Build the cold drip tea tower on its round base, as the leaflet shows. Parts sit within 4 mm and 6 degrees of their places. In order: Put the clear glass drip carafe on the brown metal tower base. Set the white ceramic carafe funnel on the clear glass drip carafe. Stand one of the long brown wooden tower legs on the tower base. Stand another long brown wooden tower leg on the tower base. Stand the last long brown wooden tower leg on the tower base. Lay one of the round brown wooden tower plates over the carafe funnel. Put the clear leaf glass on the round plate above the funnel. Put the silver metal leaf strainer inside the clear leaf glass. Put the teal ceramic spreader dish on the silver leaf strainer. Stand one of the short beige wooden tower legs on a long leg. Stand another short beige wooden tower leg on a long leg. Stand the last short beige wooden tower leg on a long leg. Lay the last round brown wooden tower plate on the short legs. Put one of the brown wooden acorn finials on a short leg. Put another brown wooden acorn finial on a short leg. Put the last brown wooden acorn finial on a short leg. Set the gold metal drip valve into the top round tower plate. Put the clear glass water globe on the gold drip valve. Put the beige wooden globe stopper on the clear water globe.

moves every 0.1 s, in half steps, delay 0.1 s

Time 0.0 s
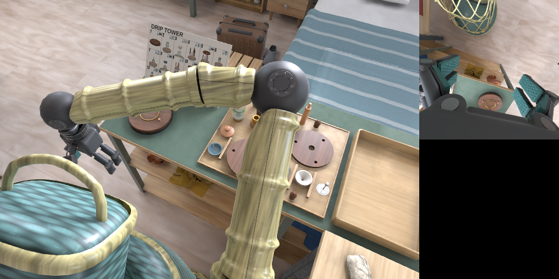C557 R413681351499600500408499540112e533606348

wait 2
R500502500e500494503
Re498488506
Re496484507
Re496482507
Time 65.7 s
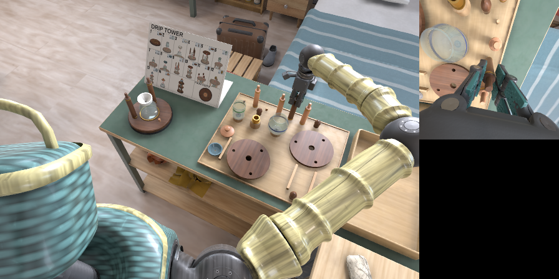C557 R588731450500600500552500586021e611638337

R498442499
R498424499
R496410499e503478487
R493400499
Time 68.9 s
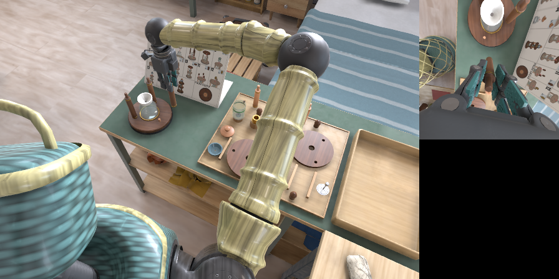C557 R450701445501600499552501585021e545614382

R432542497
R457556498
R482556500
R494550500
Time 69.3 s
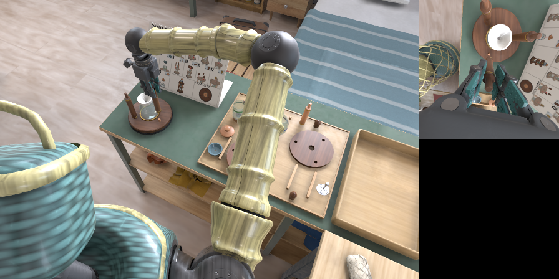C557 R437711445500600499552501586021e535619387

R498540499
R500528497
R501516498
R503508500
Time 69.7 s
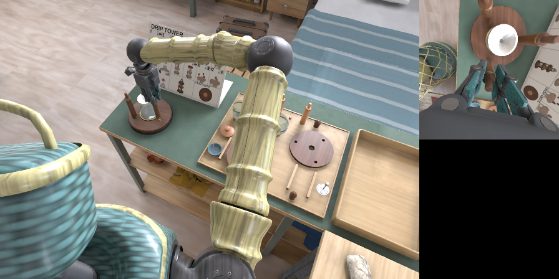C557 R436719444500600499552500586021e535622388

hold
R500500500
hold
R498500499
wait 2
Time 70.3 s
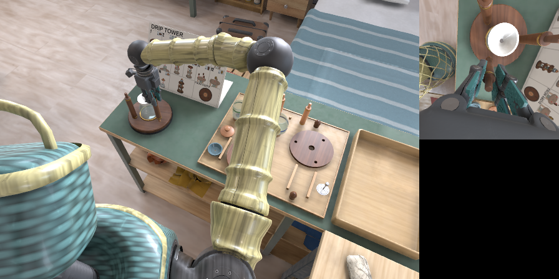C557 R437720445500600499552500586021e535622388

hold
R501500498
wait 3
R497502500
R497508500
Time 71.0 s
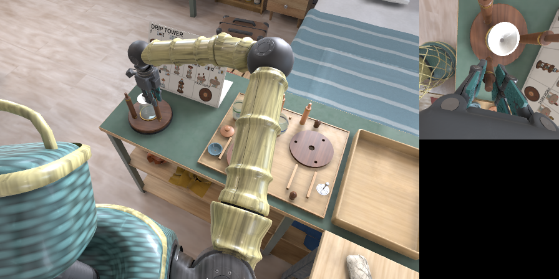C557 R437720444500600499552500586021e535622388

R497516500
R497520500
R497522500
R498522499
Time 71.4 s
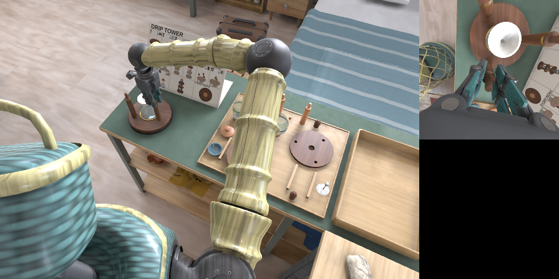C557 R436724445500600499552500586021e534625389

R500516500
R500508500
hold
R498504499
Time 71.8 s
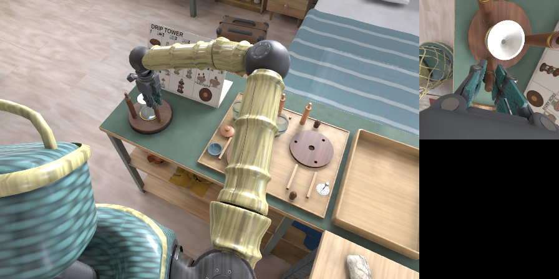C557 R436727445500600500552500586021e534626389

hold
hold
R500504500500500500515
hold
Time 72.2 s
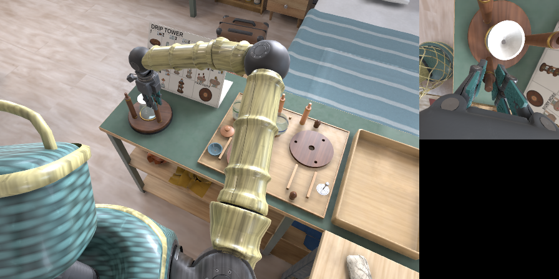C557 R436727445500600500552500586021e534626389

hold
hold
R500496500
R500492500
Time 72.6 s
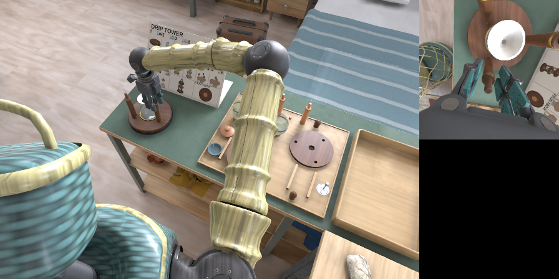C557 R436727445500600500552500586037e534626389

R500484500
R498472499
R498456499
R498444499
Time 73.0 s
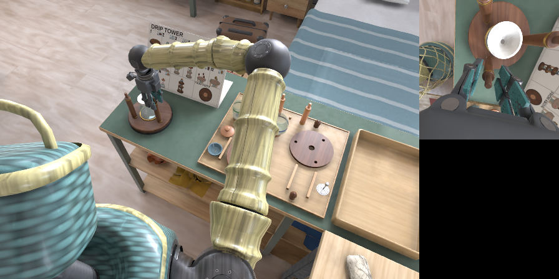C557 R436722445500600500552500586036e534623388

R505436497499500502503
R518432491500500503503
R541440485502500504504
R566460474503498505500
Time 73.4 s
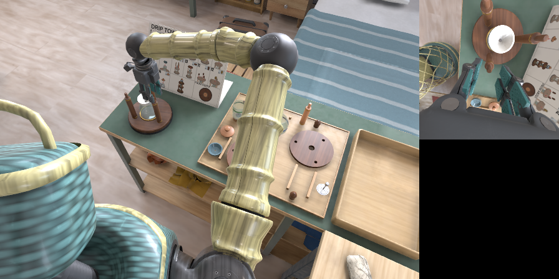C557 R439708443499600500552500585039e541615384

R585480467505496510509
R593494464505496510500
R596504463505496510515
R596514463505496510500
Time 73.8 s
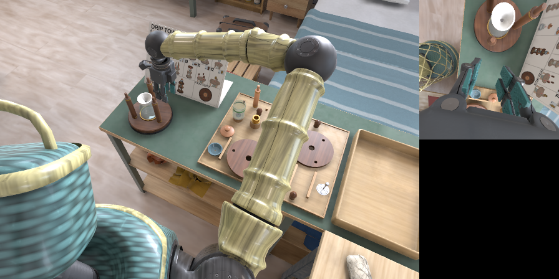C557 R455704437493600504550500587048e559614376

R599520463505496510506
R598524465504498511500
R596528463504498511505e602540429
R593532464505496510500e597546425
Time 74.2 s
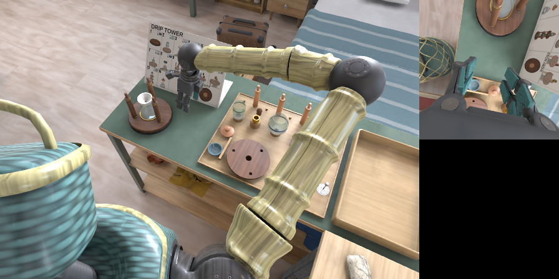C557 R480709428484598509548500588064e589621358

R592534465505496510506
R592534465505496510500
R592534465505496510505
R591534464505496510500
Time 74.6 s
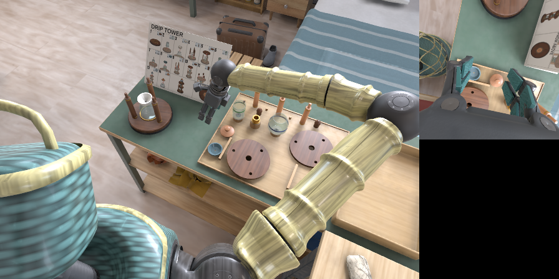C557 R498716421477597512545500589072e604628344

R591534464505496510506
R592538465505498510500
R589542465504498511505
R585544467502496510500
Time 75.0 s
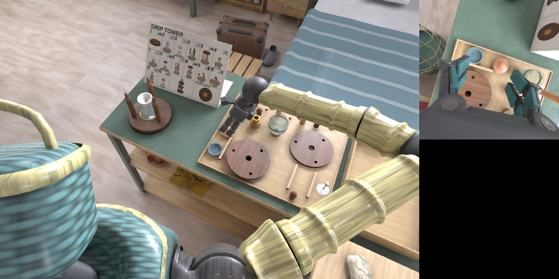C557 R519724413469594515543499590083e619639323

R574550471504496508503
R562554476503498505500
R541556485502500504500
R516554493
